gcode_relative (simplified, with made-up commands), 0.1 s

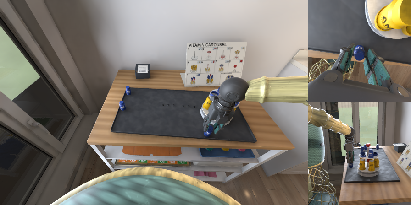R 520 -147 870, 0 0 -100, 8 -100 0, 38. Camera 128 22 1371, 67 20 -71, 29 -96 0

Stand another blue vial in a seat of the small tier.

G91 G1 X-0.1 Y0.5 Z0.4 A0.0 B0.0 C0.0 S13.8
